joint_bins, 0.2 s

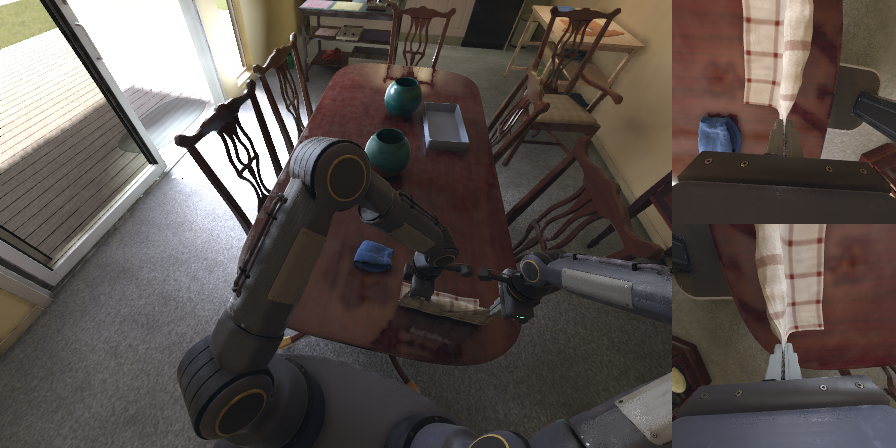R joints 27 38 18 108 -50 41 -66, 434 -283 879, 0 1 -100, 100 7 0, 2. L joints -28 61 11 92 -38 46 -21, 419 -73 879, 0 0 -100, -100 -7 0, 2. Torso joints 568. Base. Camera 45 23 1576, 59 20 -78, 32 -95 0

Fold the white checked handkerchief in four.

127 132 116 142 113 109 141 0 121 134 122 140 123 111 142 12 128 128 128 128
